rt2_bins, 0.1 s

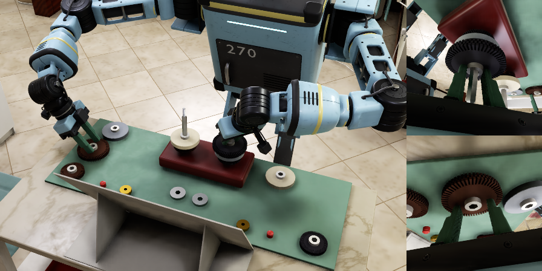R 471 -384 897, -10 48 -87, -98 -17 1, 40. L 408 19 990, -35 -37 -86, 71 -70 1, 24. Camera 1331 299 1819, -71 -28 -65, -36 93 0

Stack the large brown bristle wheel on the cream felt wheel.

0 128 128 128 128 128 128 250 128 128 128 128 128 128 167
